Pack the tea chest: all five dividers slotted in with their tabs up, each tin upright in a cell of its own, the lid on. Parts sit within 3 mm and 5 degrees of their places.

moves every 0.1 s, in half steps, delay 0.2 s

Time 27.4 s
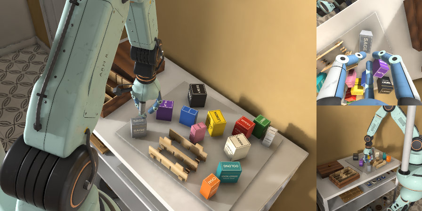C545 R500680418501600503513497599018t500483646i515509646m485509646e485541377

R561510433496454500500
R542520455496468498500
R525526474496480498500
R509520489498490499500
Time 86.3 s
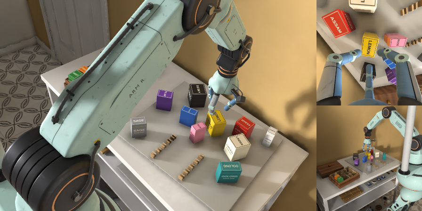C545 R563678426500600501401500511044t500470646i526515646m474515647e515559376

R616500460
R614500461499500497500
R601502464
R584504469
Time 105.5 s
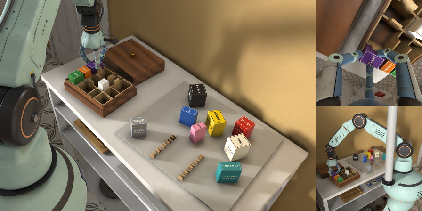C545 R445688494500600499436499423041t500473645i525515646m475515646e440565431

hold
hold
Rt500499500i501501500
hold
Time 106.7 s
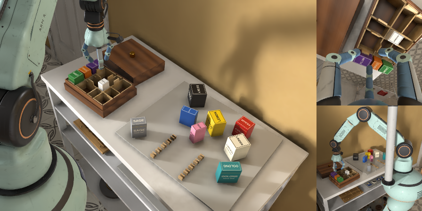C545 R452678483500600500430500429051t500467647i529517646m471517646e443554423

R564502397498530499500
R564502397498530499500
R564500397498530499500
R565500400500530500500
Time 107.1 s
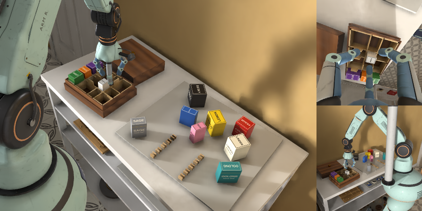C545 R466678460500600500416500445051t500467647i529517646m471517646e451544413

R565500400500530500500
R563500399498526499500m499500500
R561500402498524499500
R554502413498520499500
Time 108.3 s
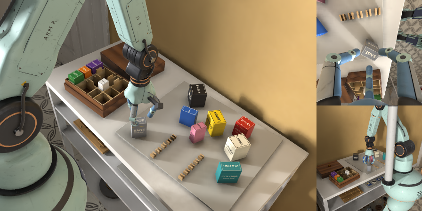C545 R493681417500600500402500482051t500467647i529516646m471517646e471537392

R500514500
R502524501
R502528501500498500500
R502524501t500505500i496498500m504498500
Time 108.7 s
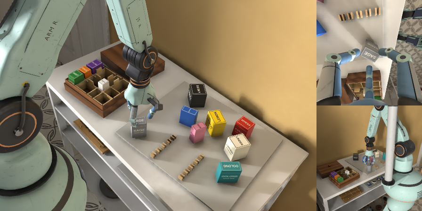C545 R493683417500600500402500481051t500467647i529516646m471517646e471538393

R500514500
R500506500t500505500i496498500m504498500
Rt500505500i496498500m504498500
Rt500505500i496498500m504498500
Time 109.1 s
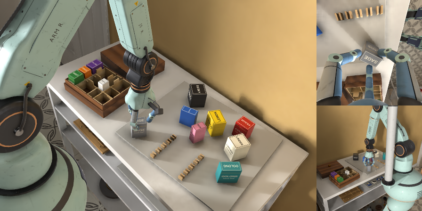C545 R494687417500600500402500481044t500471647i526515646m473516646e474541396

Rt500505500i496498500m504498500
Rt500501500i499500500m504497500
Rt500504498i494497498m505497498
Rt500509496i488493495m511493495
R499498502t500513494i483490492m516491492
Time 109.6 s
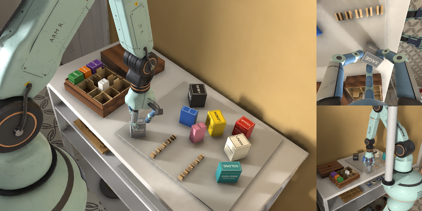C545 R494687417500600500402500481037t500475647i524513647m477514647e474541396

R499478502t500512495
R499456502500502500500t500510496i484492493m516493493
R494434508500512500500
R486424518500522500500i484493493
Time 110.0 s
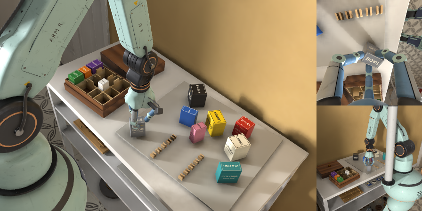C545 R494686417500600500402500481032t500478645i522512646m478512646e473540395

R470426542500538500500
R456440564500550500500
R445464583500558500500
R437486592499562502500
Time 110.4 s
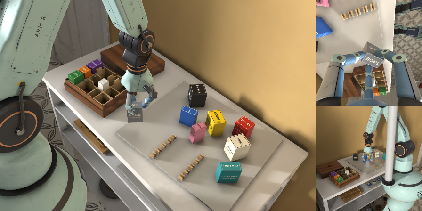C545 R490670422500600500400500498032t500479645i522512646m478512646e463531388

R436498594501562503500i483493493m516494494
R440500589502556501500
R445504579502546501500
R455508567501534503500t500508497m517494493
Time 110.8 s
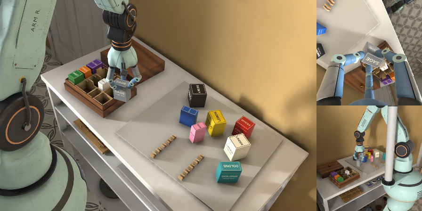C545 R477665441501600499409501541032t500479645i522512646m478512646e455531395

R467516549501520503500
R481522529502508501500
R492516514
hold
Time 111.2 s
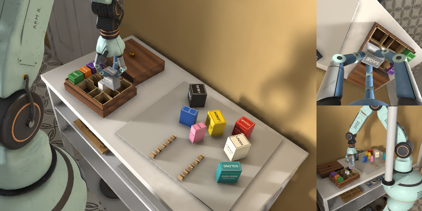C545 R467667455501600499423501564032t500479645i522512646m478512646e450536403

hold
Ri482494492m517495492
R500502500
R503510497503500503500
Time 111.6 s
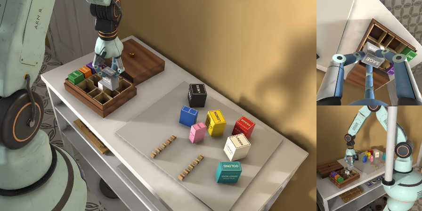C545 R466669457501600500424501565032t500479645i522512646m478512646e450537405

R505520494506498507500
R504522495
R503522499
R500522500
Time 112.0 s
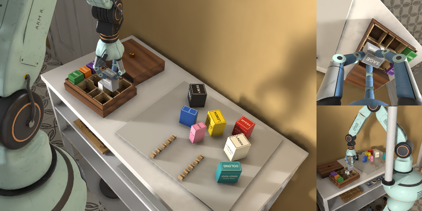C545 R467672456498600502423497564032t500479645i522512646m478513646e452538406

R500522500
R500526500
R502528501t500507498m518495493
R501532503
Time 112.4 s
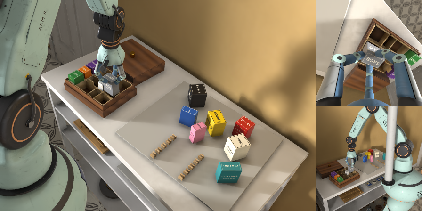C545 R467677456498600502423497564032t500479645i522512646m478513645e453541408

R500534500
R500532500
R500524500
R500516500
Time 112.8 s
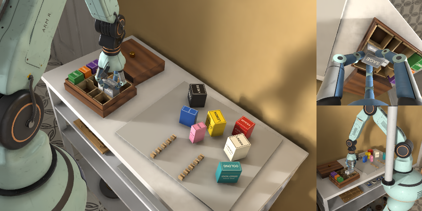C545 R467683456497600502423497564032t500479646i522512646m478513646e455545413

R500510500
R500506500
hold
hold
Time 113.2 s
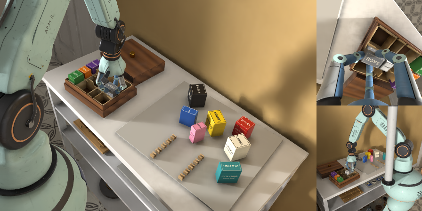C545 R467688456498600502423497564032t500479646i522512646m478513646e456548415

Rt500503499i490497497m510497497
Rt500499500i499500500m501500500
Rt500498500i502501500m498501500
Rt500496500i503502500m497502500
Rt500491500i505503500m495503500
R500500500i505503500m494503500
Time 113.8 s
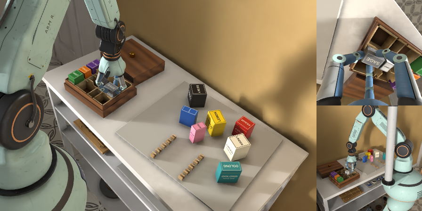C545 R467688456498600502423497564035t500478646i524513646m476514646e456548415

Rt500494501i502501500m497502500
Rm500500501
Rm501499500
hold
hold
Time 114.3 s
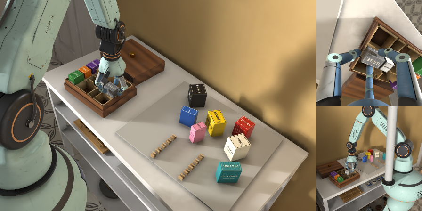C545 R467688456498600502423497564048t500469646i528516646m471517646e456548415

R506472501500502500500t500494500i505503500m495503500
R518448499500506500500t500484500i514508500m486508500
R552452501500512500500
R585468505499520502500
R610484508497528501500
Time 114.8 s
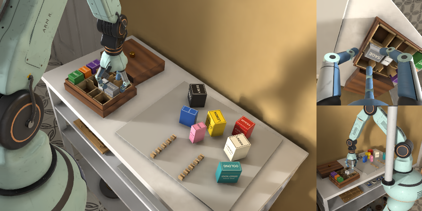C545 R470681456498600503425497566065t500459647i535520647m465520647e455544412

R621496508498534499500
R622500506498538499500
R622500506498538499500
R622500506499538497500
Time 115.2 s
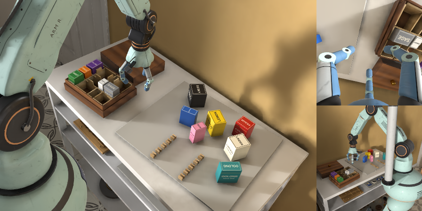C545 R494678458497600502442497581079t500453647i541523646m459524646e466546409

R621500508499538497500
R619498507499538497500
R618500506497536497500
R607502506499528497500
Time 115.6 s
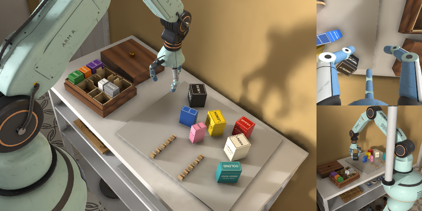C545 R521678459498600501468498595079t500453647i541523646m459524646e478556408

R592504506499522497500
R566512503499516497500
R543518502501510498500
R522514501
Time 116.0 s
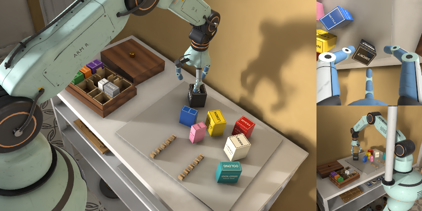C545 R543679461499600500488500599079t500453647i541523646m459524646e489568408

hold
hold
hold
R500514500
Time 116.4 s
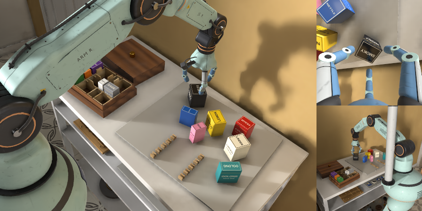C545 R547681461499600500491500600079t500453647i541523646m459524646e492574409

R503528499
R503530499
R500524500t500505500i496498500m504498500
R500516500501502498500
